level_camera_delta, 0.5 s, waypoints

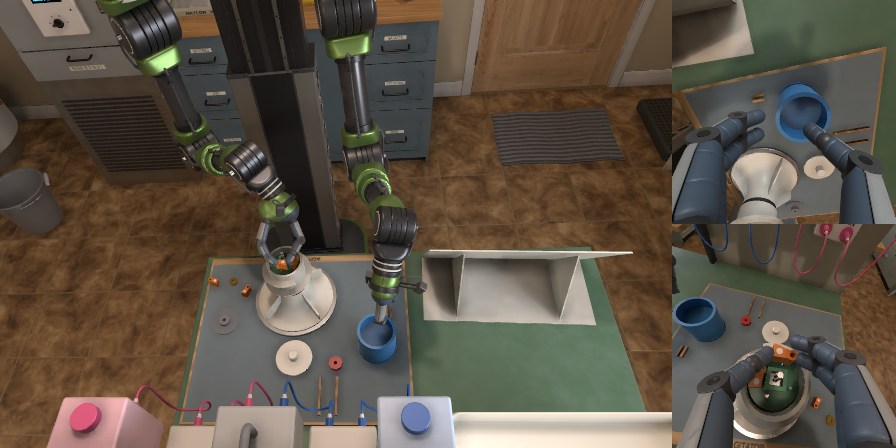R -214 942 615, -3 64 -77, -95 -26 -17, 19, tips 0 -19 146, 12 15 146, -12 19 147. L 21 1020 520, 0 100 0, -31 0 -95, 42, tips 0 30 145, 12 -29 147, -12 -29 147. Base. Camera 1983, -7 80 60, 100 9 0

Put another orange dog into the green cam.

R502518502500503500485t500503499i500500500m500494498 L500500500500500500499t500500500i500500500m500500500 B500500500
